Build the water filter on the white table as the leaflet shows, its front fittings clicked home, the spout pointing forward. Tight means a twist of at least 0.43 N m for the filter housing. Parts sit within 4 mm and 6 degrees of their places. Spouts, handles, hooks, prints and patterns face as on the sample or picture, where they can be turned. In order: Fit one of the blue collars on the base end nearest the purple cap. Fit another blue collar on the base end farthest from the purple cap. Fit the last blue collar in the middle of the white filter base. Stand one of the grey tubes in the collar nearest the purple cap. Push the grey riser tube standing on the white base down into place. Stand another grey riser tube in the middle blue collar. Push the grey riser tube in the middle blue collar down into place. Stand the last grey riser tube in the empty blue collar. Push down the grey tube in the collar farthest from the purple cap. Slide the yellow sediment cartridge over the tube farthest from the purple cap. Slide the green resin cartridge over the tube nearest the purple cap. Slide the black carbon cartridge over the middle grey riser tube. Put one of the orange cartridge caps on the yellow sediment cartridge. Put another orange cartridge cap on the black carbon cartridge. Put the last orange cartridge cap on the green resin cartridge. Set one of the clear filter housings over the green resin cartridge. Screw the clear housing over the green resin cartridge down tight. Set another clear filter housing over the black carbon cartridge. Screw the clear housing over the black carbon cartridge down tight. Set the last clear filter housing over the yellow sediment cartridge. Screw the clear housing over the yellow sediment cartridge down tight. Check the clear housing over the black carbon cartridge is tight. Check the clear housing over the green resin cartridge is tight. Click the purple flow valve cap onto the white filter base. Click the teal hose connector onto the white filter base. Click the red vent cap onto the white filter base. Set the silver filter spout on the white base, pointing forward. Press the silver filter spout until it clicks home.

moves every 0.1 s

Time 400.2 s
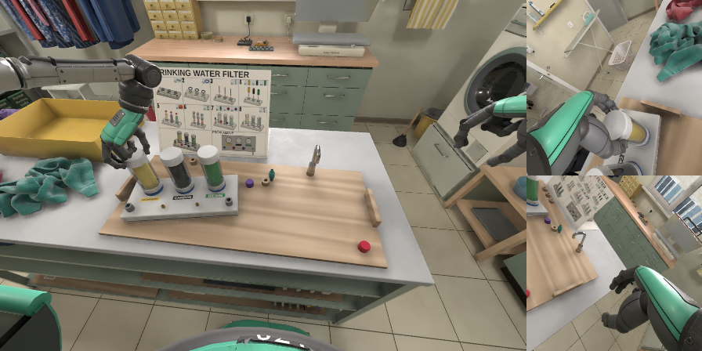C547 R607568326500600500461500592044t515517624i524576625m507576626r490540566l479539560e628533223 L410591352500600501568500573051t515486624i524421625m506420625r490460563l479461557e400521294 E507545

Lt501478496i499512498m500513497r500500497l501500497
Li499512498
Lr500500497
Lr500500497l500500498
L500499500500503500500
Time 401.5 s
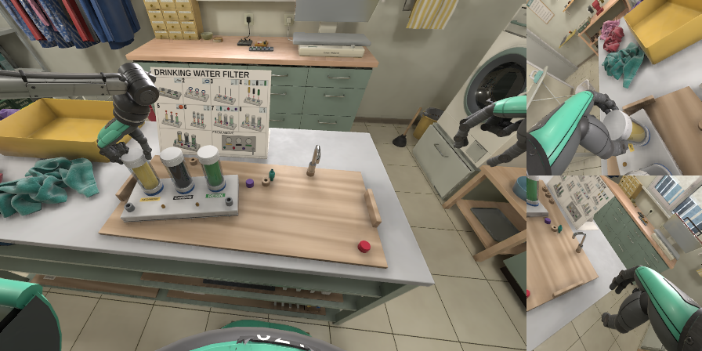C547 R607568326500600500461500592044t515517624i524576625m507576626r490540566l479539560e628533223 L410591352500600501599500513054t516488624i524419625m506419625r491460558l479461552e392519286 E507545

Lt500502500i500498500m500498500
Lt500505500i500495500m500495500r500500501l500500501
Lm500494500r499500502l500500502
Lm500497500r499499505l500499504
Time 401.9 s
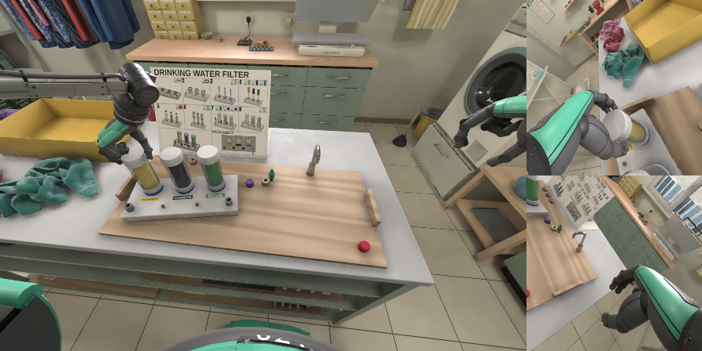C547 R607568326500600500461500592044t515517624i524576625m507576626r490540566l479539560e628533223 L410591352500600501599500513063t515492624i524415625m506414625r491460559l479461554e392519286 E507545

Lt500501500l500500504
L499499499500497500500r500500503l500501503
L499499500500481500500r500500502l500501502e511496510
L499500500500464500500r500500502l500500502
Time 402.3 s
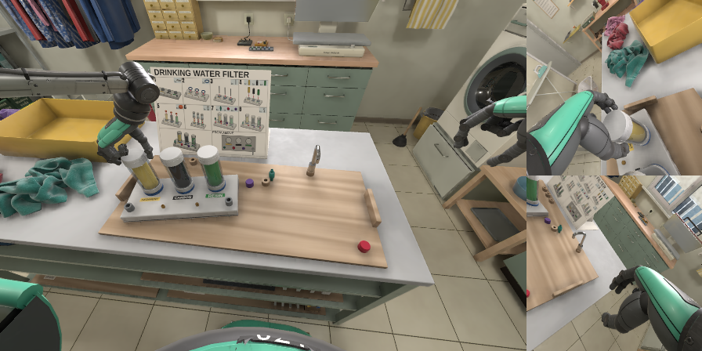C547 R607568326500600500461500592044t515517624i524576625m507576626r490540566l479539560e628533223 L410591352500600501597500524065t515493624i524414625m506413625r490460564l478462558e394519288 E507545

L500500501500456500500r500500502
L500500501500457500500r500500502
L500499500500473500500
hold
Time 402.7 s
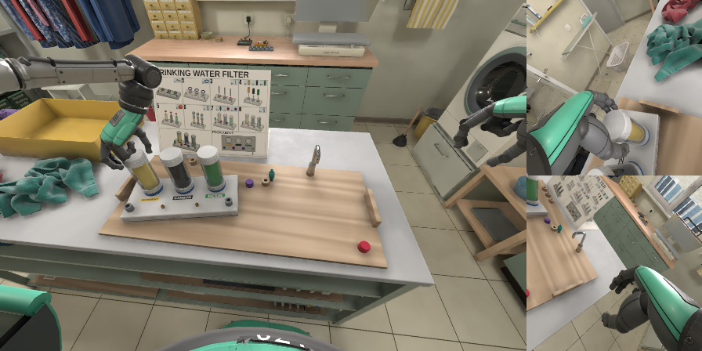C547 R607568326500600500461500592044t515517624i524576625m507576626r490540566l479539560e627533222 L410591352500600501569499572065t515493624i524414625m506413625r490460566l478461559e400522294 E507545

hold
Lt500497500i500503500m500503500
L500500500t500495500i500505500m500505500
Lt500495500
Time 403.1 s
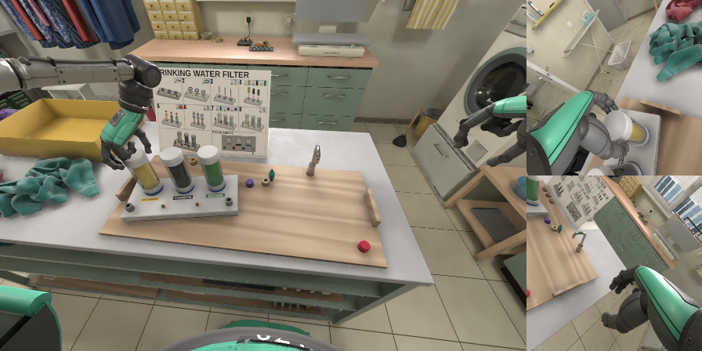C547 R607568326500600500461500592044t515517624i524576625m507576626r490540566l479539560e628533223 L410591352500600501569499573060t515491624i524416625m506416625r490460566l478461559e400522294 E507545

Lt500495500i500505500m501505500
Lt499496500i500505500m501505500
Lt499496500i499500500m500501500
Lt500493500i499503500m500503499r500500499
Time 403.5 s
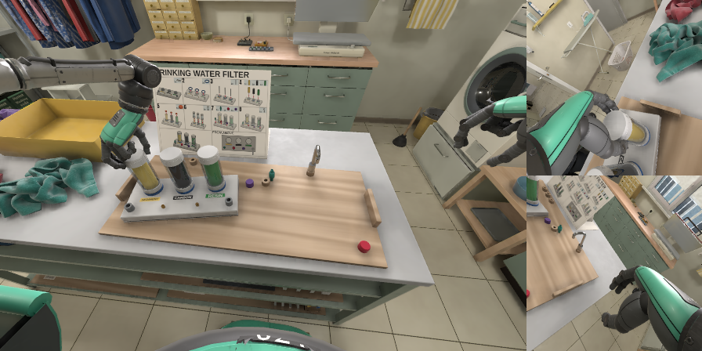C547 R607568326500600500461500592044t515517624i524576625m507576626r490540566l479539560e628533223 L410591352500600501569499573054t515488624i524419625m506419626r490460566l478461559e400522294 E507545

Lt501484498i499507499m500507498r500500497l501499498
Lt502478496i499511498m500511497
Li499511499r500500497l501499497
Lt501478496i499512498m500512497r500500497
Li499512499r500500497l500500498
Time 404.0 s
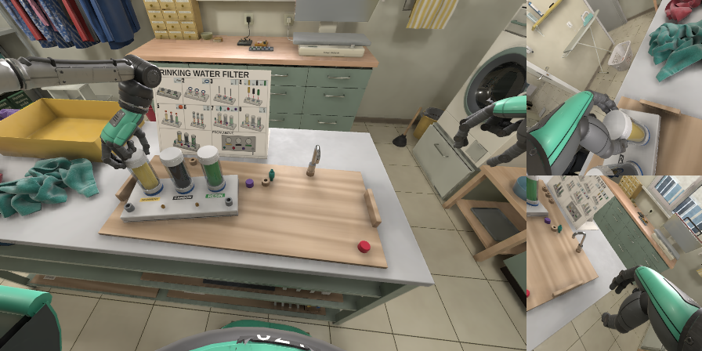C547 R607568326500600500461500592044t515517624i524576625m507576626r490540566l479539560e628533223 L410591352500600501569499573051t515486624i524420625m506420625r490460562l479460556e400522294 E507545

Lr500500497l500500498
L500499500500503500500
L500500500500519500500t502478496r500500497l500499498
L500500500500536500500e489491489
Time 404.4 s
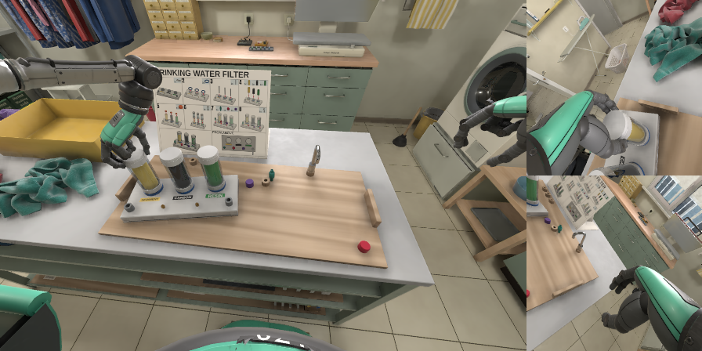C547 R607568326500600500461500592044t515517624i524576625m507576626r490540566l479539560e628533223 L410591352500600501577499564051t515486624i524420625m506420625r490460559l479460554e399521293 E507545

L500500499500544500500
L500500499500543500500t501483498i499509499m500509499r500499499l500500499
L500500500500527500500t500494500i500503500m500503500r500499500
Lt499500500i500499500m500499500r500500501l500500501
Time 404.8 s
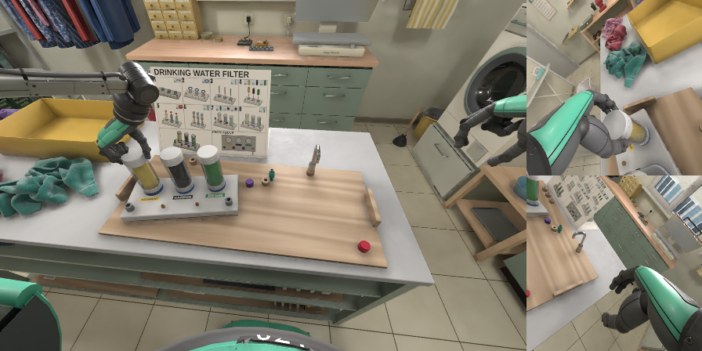C547 R607568326500600500461500592044t515517624i524576625m507576626r490540566l479539560e628533223 L410591352500600501599500513051t517487624i524420625m506420625r491459558l478459553e392519286 E507545

Lt499501500m500498500l500500501
Lt499501500i500498500m500497500
Lt499502500i500498500m500497500
Lt499506500i500495500m500495500r500500501l500501501
